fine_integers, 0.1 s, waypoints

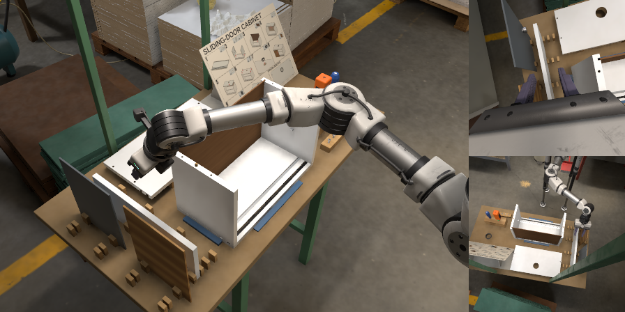R 924 202 305, 50 -1 -86, 0 -100 0, 45. Base. Camera 303 640 1114, 43 -54 -72, -78 -63 1
92373,20162,30480,30286,-58,8165,4469,0,0,0

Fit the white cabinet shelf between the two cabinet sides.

92868,20691,25385,30284,-56,8162,4469,-84,-112,0
